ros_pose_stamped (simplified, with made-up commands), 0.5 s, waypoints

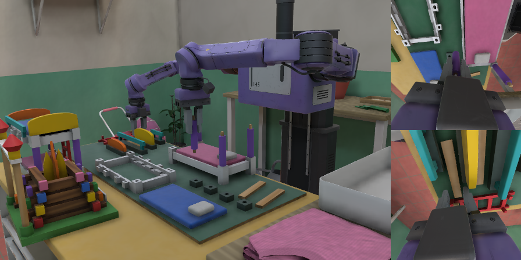R 413 -482 41, 0 0 -100, 100 2 0, 35. L 508 44 169, 0 0 -100, -96 26 0, 20. Base. Camera 1152 918 440, -58 -78 -25, -80 60 -3
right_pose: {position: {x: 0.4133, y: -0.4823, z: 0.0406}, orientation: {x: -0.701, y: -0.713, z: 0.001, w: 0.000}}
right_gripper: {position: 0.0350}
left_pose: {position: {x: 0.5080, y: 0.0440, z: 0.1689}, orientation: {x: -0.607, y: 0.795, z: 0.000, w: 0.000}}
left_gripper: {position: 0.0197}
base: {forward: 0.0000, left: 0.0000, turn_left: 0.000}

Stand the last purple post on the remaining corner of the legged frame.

right_pose: {position: {x: 0.4137, y: -0.4821, z: 0.0400}, orientation: {x: -0.697, y: -0.717, z: -0.002, w: 0.000}}
left_pose: {position: {x: 0.4814, y: -0.1024, z: 0.1668}, orientation: {x: -0.320, y: 0.948, z: 0.000, w: 0.001}}
left_gripper: {position: 0.0000}
base: {forward: 0.0009, left: 0.0000, turn_left: -0.001}
